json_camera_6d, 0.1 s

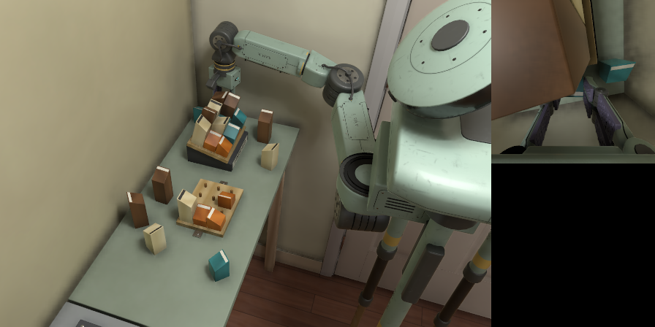R -66 -181 1430, -2 73 69, -85 -37 36, 36. Base. Camera 932, 2 -72 -69
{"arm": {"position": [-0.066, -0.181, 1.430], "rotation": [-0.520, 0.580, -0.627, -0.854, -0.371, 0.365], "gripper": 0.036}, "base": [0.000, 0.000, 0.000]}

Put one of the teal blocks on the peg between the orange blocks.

{"arm": {"position": [-0.065, -0.184, 1.427], "rotation": [-0.520, 0.579, -0.628, -0.854, -0.371, 0.365], "gripper": 0.000}, "base": [0.000, 0.000, 0.000]}
